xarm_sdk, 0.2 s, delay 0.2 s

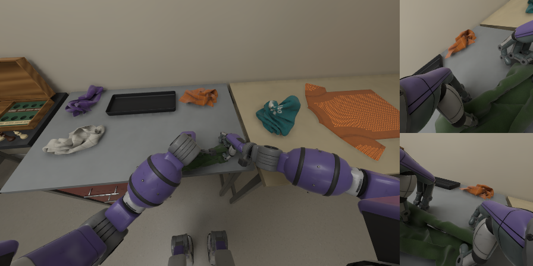R 424 -126 805, 12 45 -88, 97 12 20, 30, tips 16 16 107, 16 78 107, 6 44 75, -10 40 66. L 423 6 822, 0 0 -100, -100 0 0, 24, tips 15 -11 125, 22 -50 126, 3 -50 127, -12 -47 122. Base. Head -5 55. Camera 141 -6 1343, 57 -5 -82, -9 -100 0
right.set_servo_cartesian([423.5, -125.7, 804.5, 167.4, -25.2, 102.5])
right.set_gripper_position(264)
right.move_thumb(15.8, 16.0, 106.7)
right.move_index(16.0, 78.0, 107.5)
right.move_middle(6.1, 43.6, 74.6)
right.move_ring(-9.8, 39.7, 66.1)
left.set_servo_cartesian([423.3, 5.8, 821.6, 179.9, 0.0, -90.2])
left.set_gripper_position(212)
left.move_thumb(14.8, -11.1, 125.1)
left.move_index(21.8, -50.1, 125.5)
left.move_middle(3.4, -50.1, 127.2)
left.move_ring(-12.2, -46.6, 121.6)
base.move(0.0, 0.0, 0.0)
head.move(-4.9, 54.9)

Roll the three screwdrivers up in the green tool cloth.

right.set_servo_cartesian([423.3, -126.6, 802.3, 166.8, -25.0, 102.6])
right.set_gripper_position(278)
right.move_thumb(12.8, 13.0, 105.7)
right.move_index(16.0, 78.3, 107.5)
right.move_middle(6.1, 43.6, 74.0)
right.move_ring(-9.8, 39.7, 66.2)
left.set_servo_cartesian([423.9, 5.8, 820.5, 179.9, 0.0, -90.2])
left.set_gripper_position(81)
left.move_thumb(15.8, -34.5, 122.0)
left.move_index(20.4, -41.2, 122.4)
left.move_middle(4.2, -43.6, 123.9)
left.move_ring(-12.4, -46.4, 121.4)
